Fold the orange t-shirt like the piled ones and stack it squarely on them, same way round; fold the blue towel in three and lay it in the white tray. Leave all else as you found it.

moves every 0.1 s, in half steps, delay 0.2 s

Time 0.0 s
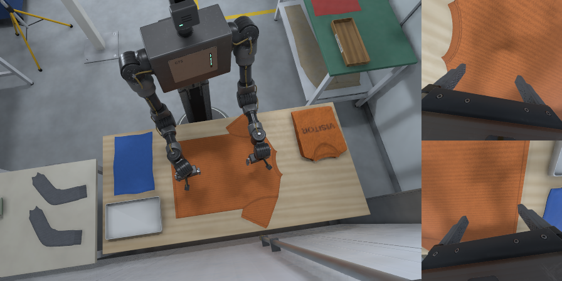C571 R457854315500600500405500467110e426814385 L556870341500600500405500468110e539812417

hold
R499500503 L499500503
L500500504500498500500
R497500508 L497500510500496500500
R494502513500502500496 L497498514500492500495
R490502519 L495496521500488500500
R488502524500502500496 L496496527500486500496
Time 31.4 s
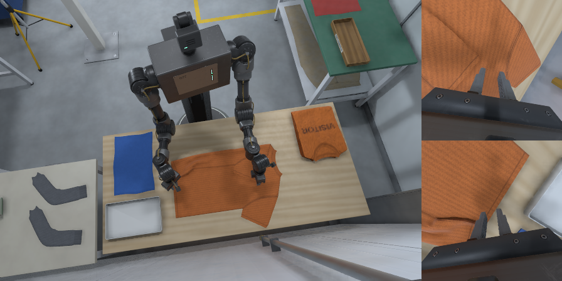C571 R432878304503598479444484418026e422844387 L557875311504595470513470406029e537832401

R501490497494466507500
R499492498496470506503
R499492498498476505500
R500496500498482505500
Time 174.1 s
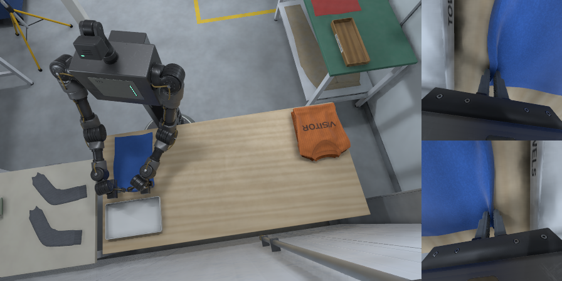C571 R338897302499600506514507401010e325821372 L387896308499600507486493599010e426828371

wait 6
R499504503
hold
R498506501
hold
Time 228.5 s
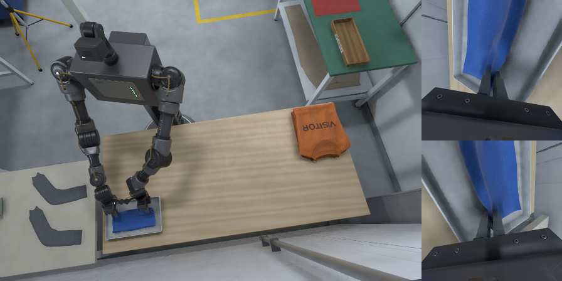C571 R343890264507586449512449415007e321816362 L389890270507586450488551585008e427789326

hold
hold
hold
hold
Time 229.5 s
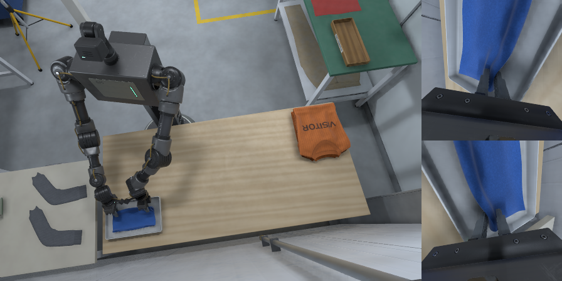C571 R342891265506589455512454412026e322814360 L389891272506589454488546588027e427788326

R499494509516500502500 L499496509516500502500
R500494511514500503504 L499496509516500502504
R499494509511500502500 L498496507513500501500
R500494506509500501500 L500494506
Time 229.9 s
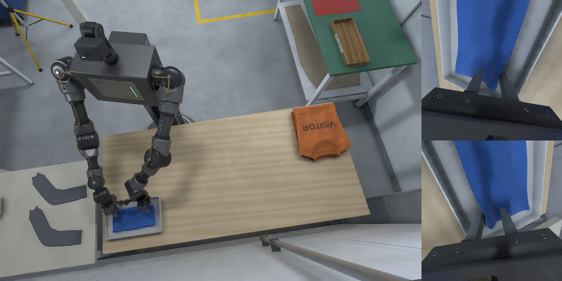C571 R342890267505593465513464408040e323811357 L389890273504593464487536592041e426787326

R500492504 L500490504
R499486503 L501486502
R499476503498500501500 L499474503e511476485
R500464504496500500500 L500464504497500499500
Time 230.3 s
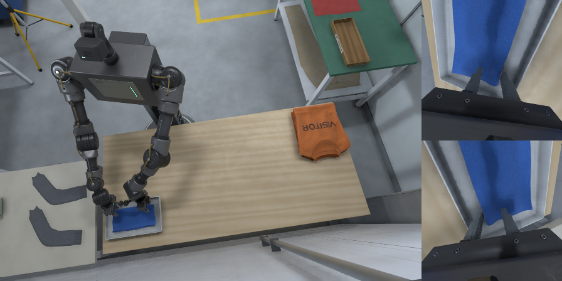C571 R342889268504595469513469406040e323810356 L389889274504595469487532594041e427786325

R499454509 L499454509496500500500
R498448511495500498500 L499448513496500500500
R497446514493500498500 L499446515494500500500
R499450520494500500500 L498448518493500498500
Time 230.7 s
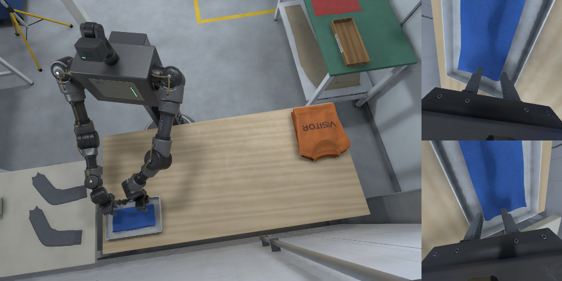C571 R342881269505594467513467407040e320816362 L389881275504594467487534593041e432779321

R498448522494500500500 L497448520
R496450523495500498500 L496448523496500500500
R495450526495500498500 L497448525496500500500
R496450527496500500500 L496450529496500500500e503468490
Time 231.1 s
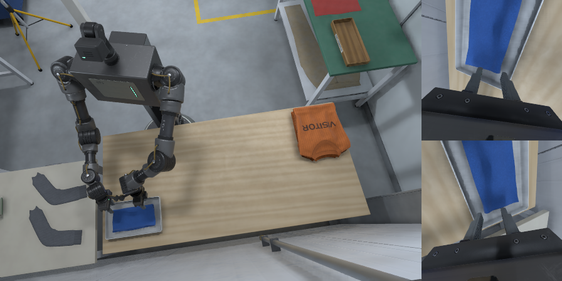C571 R341871273505593463513462408040e319821369 L388871279505593463487537592041e436773318

R497450531 L497452531
R496454534498500501500 L497454536497500499500
R496458540 L494456539
R495460543 L493458543e487466494
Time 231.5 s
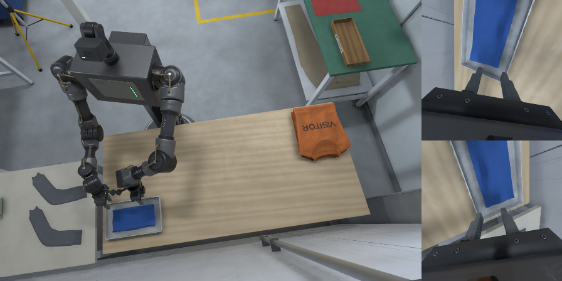C571 R340861279506592460513460409040e321825374 L387861285505592460487540591041e438767316

R493466543 L493466543e481460495
R494472541 L494470541e477458496
R495480532 L495480532e480464497
R497488520 L497488520e482472498
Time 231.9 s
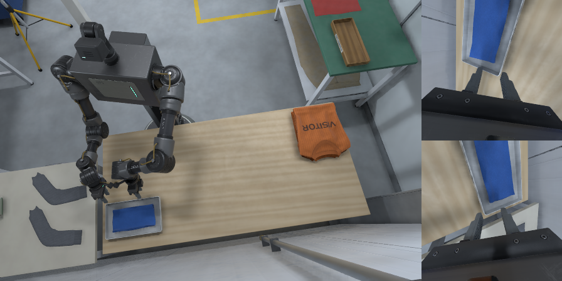C571 R339853287506591460513459410040e327828381 L386853293505591459488541590041e435760315

R499494509 L499496509e489486500
L501498502e496500501
Le500500500
hold
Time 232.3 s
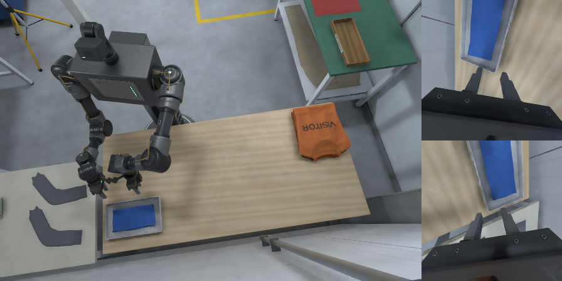C571 R339851291506591460513459410040e329829382 L386851297505591459488541590041e433757315

hold
hold
hold
hold
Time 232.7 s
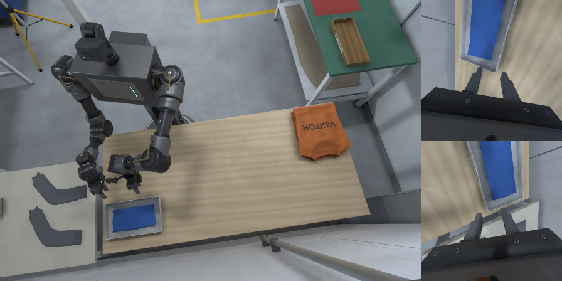C571 R339851291505591460513460409040e329829382 L386851297505591460488541590041e433757315

hold
hold
hold
hold
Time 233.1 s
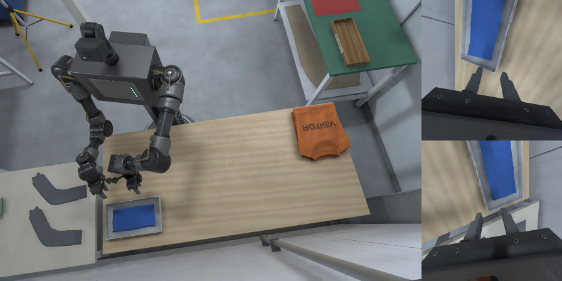C571 R339851291505591460513460409040e329829382 L386851297505591460488541591041e433757315

hold
hold
hold
hold
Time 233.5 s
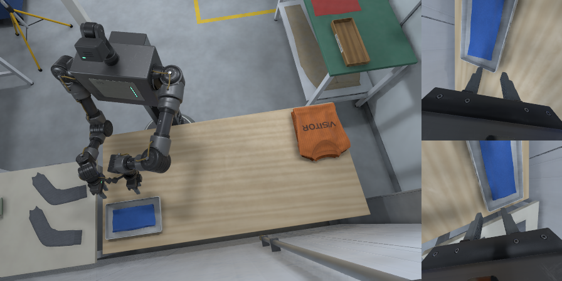C571 R339851291505591460513460409040e329829382 L386851297505591460488541590041e433757315

done
